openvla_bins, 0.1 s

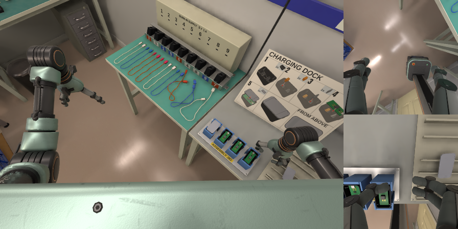R 433 187 772, 2 48 88, 75 57 -33, 44, tips 0 -31 130, 12 29 131, -12 29 131. L -367 -54 706, 0 48 88, 100 -1 1, 126, tips 0 75 145, 12 -74 147, -12 -74 147. Base. Camera 1645, 0 -47 -88

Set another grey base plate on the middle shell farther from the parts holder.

144 138 124 127 127 127 88 128 128 128 128 128 128 128 128 128 128 128 128 128 128 128 255 128 128 128 128 128 128 128 128 128 128 128 128
